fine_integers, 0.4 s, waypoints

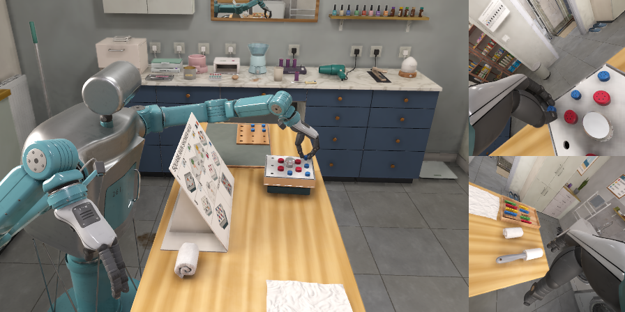R 465 -553 1073, 0 0 -100, 87 -50 0, 96, tips 15 -12 123, 21 106 124, 4 106 125. L 743 343 925, 0 0 -100, -96 -26 0, 10, tips 15 -33 124, 23 -58 125, 6 -59 124. Base. Camera 836 -1047 1588, -23 87 -44, 97 26 1
46496,-55286,107261,27210,15689,4,9600,1503,-1201,12308,2121,10563,12425,404,10632,12533,74346,34259,92483,24966,-19061,66,1010,1492,-3323,12405,2346,-5763,12501,636,-5904,12449,0,0,0

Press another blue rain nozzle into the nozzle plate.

46566,-55245,107177,27219,15772,27,9600,1500,-1198,12309,2123,10560,12426,403,10630,12534,74335,34290,92154,25108,-18872,38,0,1690,-5348,11701,2161,-4856,12200,557,-5010,12055,-18,26,5
